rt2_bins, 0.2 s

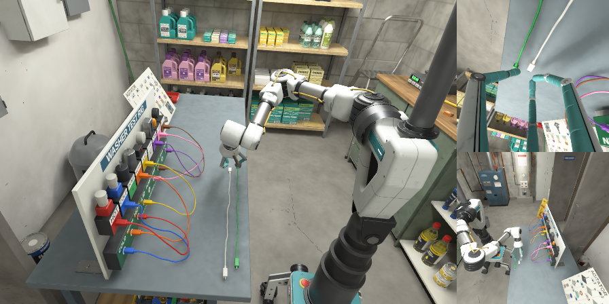R 509 -311 52, 9 -51 -86, 99 10 5, 20, tips 0 -39 199, 5 2 199, -5 2 199. Base. Camera 395 642 783, 10 -81 -57, -99 -16 6

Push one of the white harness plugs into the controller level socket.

0 127 128 117 128 128 126 250 128 129 129 128 128 128 129 128 128 128 128 128
